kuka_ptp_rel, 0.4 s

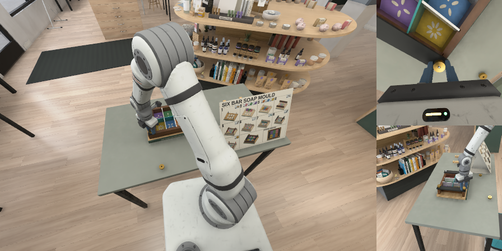R joints -32 34 112 0 34 79, 477 261 911, 0 0 -100, -73 -68 0, 27. Torso joints 540. Base. Camera -4 137 1563, 59 -11 -80, -18 -98 0

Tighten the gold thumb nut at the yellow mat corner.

PTP_REL {A1 -0.02, A2 0.00, A3 0.01, A4 -0.10, A5 0.00, A6 18.70}
GRIP(16.0)
